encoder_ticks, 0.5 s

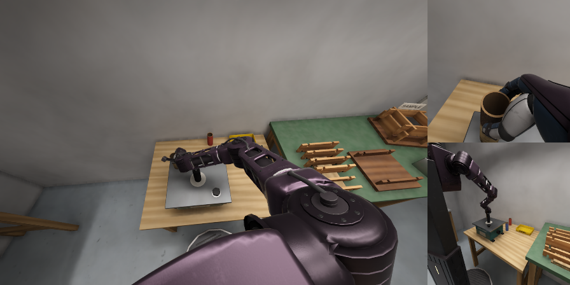R joints 52 17 -98 69 3 -50 140, 568 -7 258, 28 44 -85, 84 -54 0, 38, tips 13 14 104, 18 64 105, 4 64 105, -11 57 102, -23 59 92. Torso joints 920. Base. Head -25 53. Camera 118 -33 932, 54 -25 -80, -42 -91 0
2642,2245,931,2838,2087,1477,3640,38,13,14,104,18,64,105,4,64,105,-11,57,102,-23,59,92,920,0,0,2048,1765,2654

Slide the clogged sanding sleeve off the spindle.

2647,2264,935,2875,2095,1456,3638,72,13,-4,105,18,82,106,4,81,105,-11,81,102,-23,81,89,920,0,0,2048,1766,2653
